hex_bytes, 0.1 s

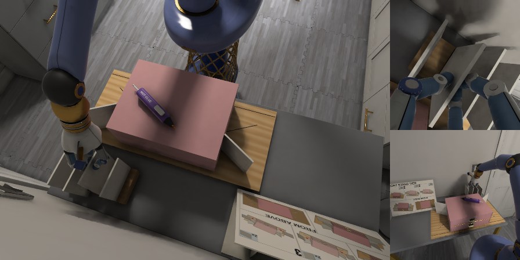R -300 634 153, -12 91 -40, -97 -2 25, 0, tips 0 -10 146, 5 5 145, -5 4 144. Base. Camera 807, -4 93 36, 100 4 0

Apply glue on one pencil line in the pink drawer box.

7F8800814800800800DE2800800800800800800800800800800800800
